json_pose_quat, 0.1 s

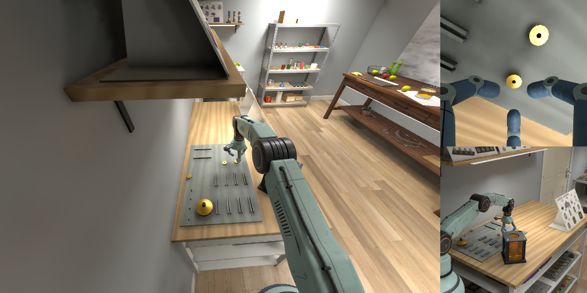R 684 49 59, 0 0 -100, 100 0 0, 38, tips 0 -27 132, 23 13 132, -23 14 132. Base. Head -5 41. Camera 53 203 712, 75 -6 -66, -8 -100 0
{"arm": {"position": [0.684, 0.049, 0.059], "rotation": [0.002, 0.708, 0.706, 0.001], "gripper": 0.038, "thumb": [0.000, -0.027, 0.132], "index": [0.023, 0.013, 0.132], "middle": [-0.023, 0.014, 0.132]}, "base": [0.000, 0.000, 0.000], "head": [-0.079, 0.722]}

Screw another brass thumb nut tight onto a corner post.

{"arm": {"position": [0.684, 0.049, 0.052], "rotation": [0.002, 0.709, 0.705, 0.001], "index": [0.023, 0.014, 0.132], "middle": [-0.023, 0.014, 0.133]}}
